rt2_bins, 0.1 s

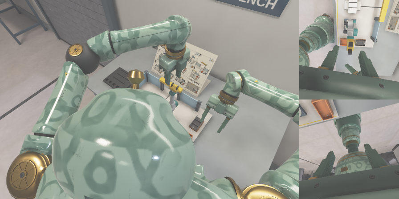R 355 -215 264, -51 29 -81, -49 -87 1, 70. L 461 -35 420, -1 0 -100, 76 -64 -1, 48. Base. Camera 12 -56 909, 55 16 -82, 18 -98 -7

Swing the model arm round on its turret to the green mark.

0 128 128 128 128 128 128 93 128 128 127 128 128 128 145 128 128 128
